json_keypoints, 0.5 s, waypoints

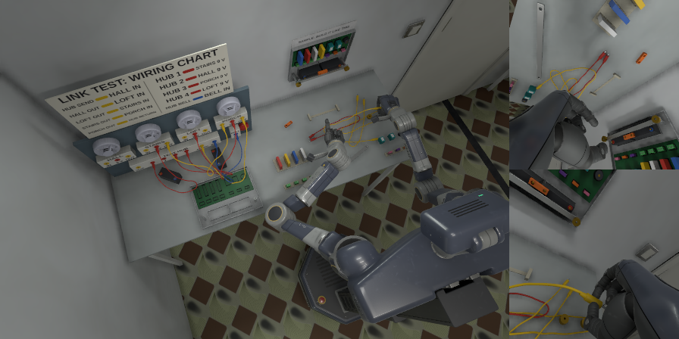R 650 -281 187, 27 -8 -96, 92 -28 28, 0, tips 18 36 105, 19 56 108, 6 45 63, -10 42 56, -22 42 51. L 614 9 281, 97 -26 0, 7 25 96, 15, tips 15 -25 124, 16 -68 125, 6 -43 74, -10 -40 66, -22 -39 59. Base. Camera 90 488 1474, 34 -10 -93, -34 -94 -3
{"right": {"points": [617.2, -271.7, 301.7, 640.7, -278.0, 183.8, 659.1, -283.6, 189.4], "thumb": [17.8, 35.6, 105.3], "index": [18.5, 56.0, 107.9], "middle": [6.3, 45.4, 62.6], "ring": [-10.2, 42.3, 55.8], "little": [-22.1, 41.8, 50.8]}, "left": {"points": [497.9, 40.3, 281.7, 615.1, 13.8, 298.5, 612.6, 4.9, 264.2], "thumb": [15.2, -25.2, 124.2], "index": [15.6, -68.0, 125.2], "middle": [6.4, -43.4, 74.5], "ring": [-10.1, -40.3, 65.8], "little": [-21.6, -38.9, 59.3]}, "base": [0.0, 0.0, 0.000]}

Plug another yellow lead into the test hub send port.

{"right": {"points": [615.4, -262.5, 376.9, 655.8, -269.2, 263.7, 673.8, -272.5, 272.1], "thumb": [19.0, 46.3, 99.9], "index": [21.7, 44.0, 100.1], "middle": [6.3, 45.5, 62.7], "ring": [-10.8, 42.8, 55.3], "little": [-21.7, 41.8, 50.7]}, "left": {"points": [497.6, 40.0, 281.8, 614.9, 13.6, 298.6, 612.3, 4.6, 264.3], "thumb": [15.1, -25.1, 124.2], "index": [15.4, -68.3, 125.2], "middle": [6.4, -43.4, 74.6], "ring": [-10.2, -40.3, 65.4], "little": [-21.4, -38.9, 59.1]}, "base": [0.1, 0.0, 0.000]}
